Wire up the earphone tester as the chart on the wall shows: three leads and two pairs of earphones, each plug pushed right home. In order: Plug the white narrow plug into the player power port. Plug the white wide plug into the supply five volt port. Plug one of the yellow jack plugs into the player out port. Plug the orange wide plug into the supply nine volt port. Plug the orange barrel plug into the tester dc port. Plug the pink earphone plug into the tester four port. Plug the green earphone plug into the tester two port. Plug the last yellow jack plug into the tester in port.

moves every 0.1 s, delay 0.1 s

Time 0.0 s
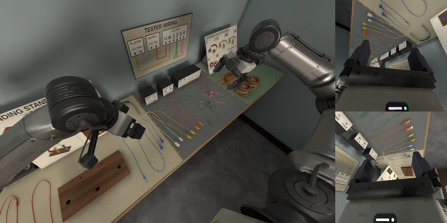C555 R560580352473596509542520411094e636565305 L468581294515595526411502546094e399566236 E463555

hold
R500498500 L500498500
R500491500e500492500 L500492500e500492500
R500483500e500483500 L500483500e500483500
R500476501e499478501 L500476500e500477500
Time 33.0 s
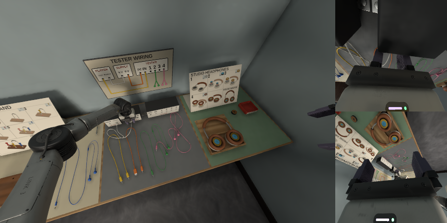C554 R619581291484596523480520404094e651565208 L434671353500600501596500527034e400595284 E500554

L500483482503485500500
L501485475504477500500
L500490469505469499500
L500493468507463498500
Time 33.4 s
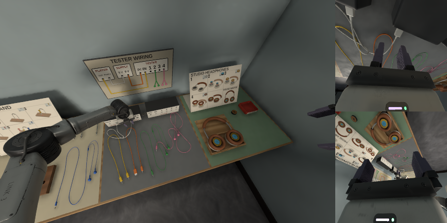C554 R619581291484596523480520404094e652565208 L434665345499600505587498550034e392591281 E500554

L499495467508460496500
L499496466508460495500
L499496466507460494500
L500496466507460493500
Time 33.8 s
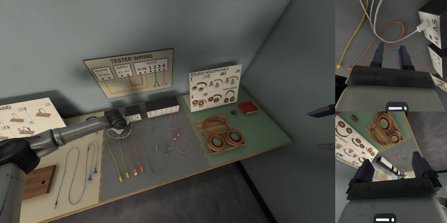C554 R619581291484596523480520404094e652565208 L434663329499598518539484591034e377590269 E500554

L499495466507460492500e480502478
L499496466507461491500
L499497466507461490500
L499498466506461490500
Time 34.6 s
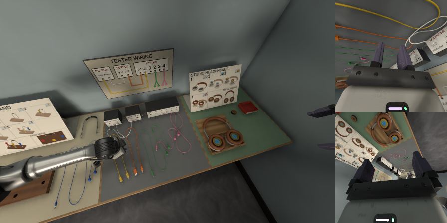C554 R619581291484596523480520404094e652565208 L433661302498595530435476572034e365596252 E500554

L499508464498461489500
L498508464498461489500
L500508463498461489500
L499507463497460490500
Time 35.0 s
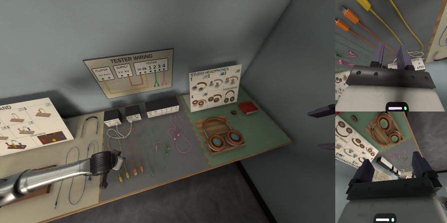C554 R619581291484596523480520404094e651565208 L433664286498596526404491525034e361599244 E500554

L499507464497460490500
L499507466498462491500
L500507469498467493500e496504486
L500505475498473494500
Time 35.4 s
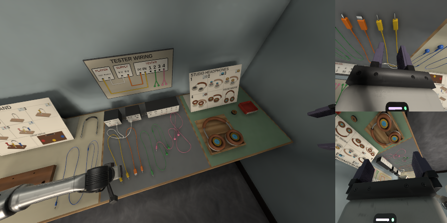C554 R619581291484596523480520404094e652565208 L432668269498598521407506465034e358603234 E500554

L500503485499482496500
L500502492499490498500
L500501497
hold
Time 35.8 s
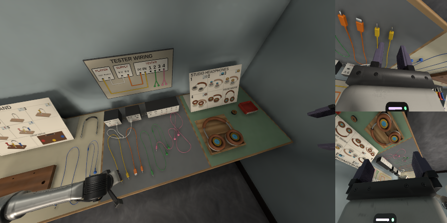C554 R619581291484596523480520404094e652565208 L432669265498598520415509448034e358604231 E500554

hold
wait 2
L500504502498500500490
L500509503495500499500
L501518506490499499500
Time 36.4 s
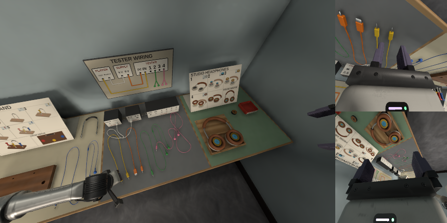C554 R619581291484596523480520404094e652565208 L432670265498598517415508448034e358604232 E500554

L500525508486499499500
L500525507488500499500
L500520504493500499500
L500513500
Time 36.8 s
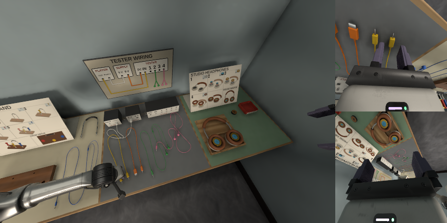C554 R619581291484596523480520404094e651565208 L432678268499600502415501447034e361608235 E500554

L500508499
hold
hold
hold
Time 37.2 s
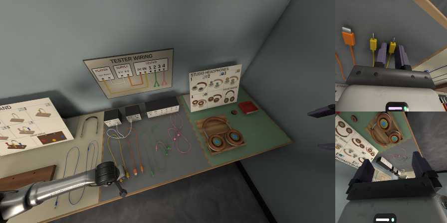C554 R619581291484596523480520404094e651565208 L432682268500600500415500447024e362609236 E500554

hold
hold
L500500500500500500476
hold
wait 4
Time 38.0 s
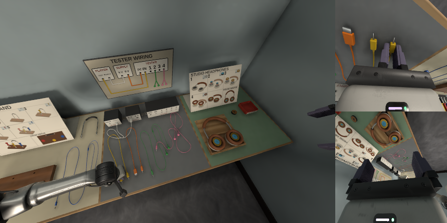C554 R619581291484596523480520404094e651565208 L432682268500600500415500447012e362609236 E500554

hold
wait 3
L500498501
L499495501500501500500
L497490501501505500500
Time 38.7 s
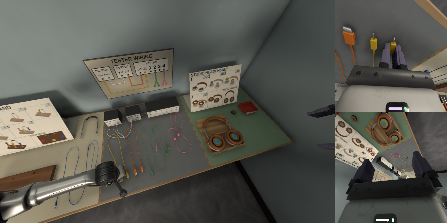C554 R619581291484596523480520404094e651565208 L432681268500600500415500447011e362609236 E500554

L495487502502510501500
L490487504504520502500e493485500
L487489506505529503500
L484491507506535504500
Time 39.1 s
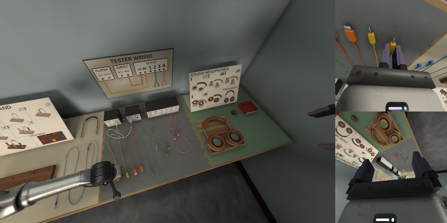C554 R619580291484596523480520404094e651565208 L430677270498600504406500467011e360605236 E500554

L483493508506539505500
L481495509506540507500
L482496511506540508500
L483495515504540509500
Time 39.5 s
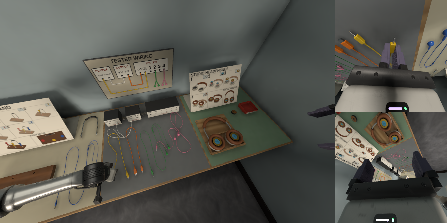C554 R619580291484596523480520404094e651565208 L422674273495599515403492522011e356599233 E500554

L484495518503540509500e496485501
L485495523502540510500
L486496526501541510500
L486496528500540511500
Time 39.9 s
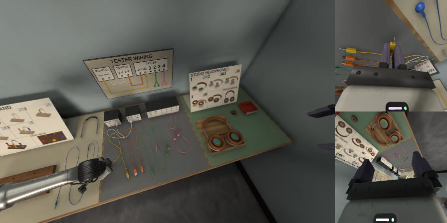C554 R619581291484596523480520404094e652565208 L415672283492597523439477576011e355593234 E500554

L486496528500540512500
L487496528500540512500
L488496529499540512500
L489496531496539511500
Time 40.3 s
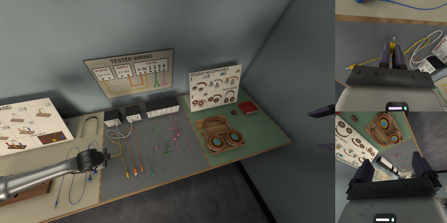C554 R619581291484596523480520404094e652565208 L409670295490596528496472596011e355590237 E500554

L490497533493539509500e506492519
L491498536491540507500e509492524
L493498537489540506500
L494498537488540504500
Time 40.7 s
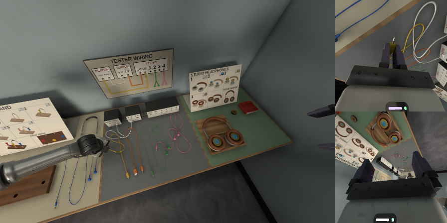C554 R619581291484596523480520404094e652565208 L405669310493598520552486584011e359587246 E500554

L494498538488540503500
L494499538489539501500
L494500537490536500500
L494503534492529499500
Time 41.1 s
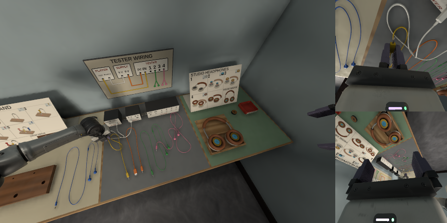C554 R619581291484596523480520404094e652565208 L403669326499600505589499545011e367587259 E500554

L494507531495521499500
L494510526498512500500
L495510520499505500500
L496507512
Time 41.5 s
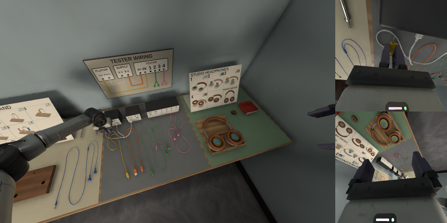C554 R619581291484596523480520404094e651565208 L400672336500600500596500527011e374590266 E500554

L498504506
hold
hold
hold
L499500500
